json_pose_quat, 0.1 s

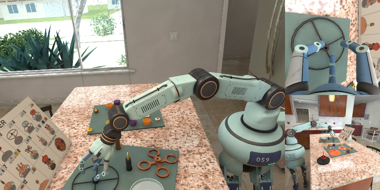R 260 -779 980, 17 -49 -85, -68 -69 26, 49, tips 0 -32 147, 28 16 147, -28 16 147. Base. Camera 880 -532 1590, -91 -4 -42, -2 100 -6
{"arm": {"position": [0.260, -0.779, 0.980], "rotation": [0.208, 0.902, -0.336, 0.172], "gripper": 0.049, "thumb": [0.000, -0.032, 0.147], "index": [0.028, 0.016, 0.147], "middle": [-0.028, 0.016, 0.147]}, "base": [0.000, 0.000, 0.000]}

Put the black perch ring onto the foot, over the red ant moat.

{"arm": {"position": [0.260, -0.779, 0.969]}}
